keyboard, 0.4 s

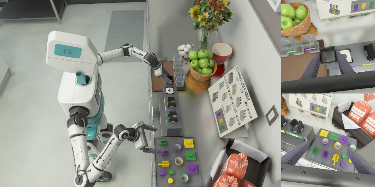R 53 1138 542, 71 69 15, 21 0 -98, 128. L 163 1196 1045, 57 82 1, 0 0 -100, 49. Base. Camera 2283, -3 79 61, 100 4 0

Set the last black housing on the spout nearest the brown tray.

L> a1 f9 s53 x10
